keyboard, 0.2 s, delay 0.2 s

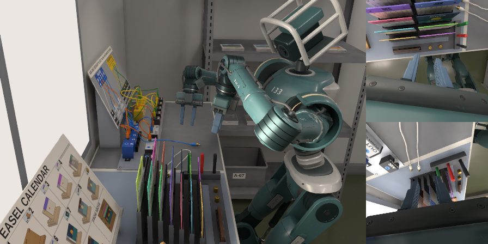R 27 618 1370, -10 88 -46, 99 2 -17, 32. L 117 490 1053, -17 98 6, 32 0 95, 32. Base. Camera 807, 1 41 91, 100 -2 0

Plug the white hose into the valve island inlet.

R> a33 f33 s27 k2 e2 j1
